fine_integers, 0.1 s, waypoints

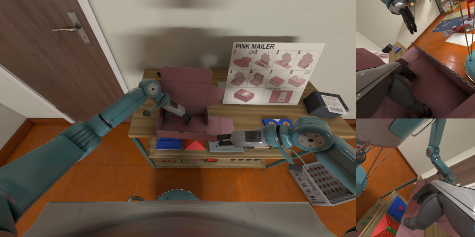R 342 -198 852, 25 8 -96, 10 99 11, 50, tips 15 15 124, 21 79 126, 4 80 125. L 489 6 783, 0 0 -100, 10 100 0, 84, tips 15 2 125, 21 -96 125, 4 -96 125. Base. Head 0 56. Camera 160 0 1298, 56 0 -83, 0 -100 0
34226,-19767,85224,1718,28817,1361,4974,1526,1460,12437,2126,7906,12553,374,7962,12547,48881,647,78278,-1541,-31352,18,8368,1465,245,12473,2103,-9627,12520,376,-9619,12529,0,0,0,11,9788

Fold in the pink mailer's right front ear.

34267,-19746,85289,1740,28933,1444,4968,1521,1458,12438,2101,7815,12554,375,7976,12547,48855,487,76485,-1541,-31381,36,8367,1472,235,12476,2099,-9648,12516,380,-9641,12528,33,52,-3,20,9772
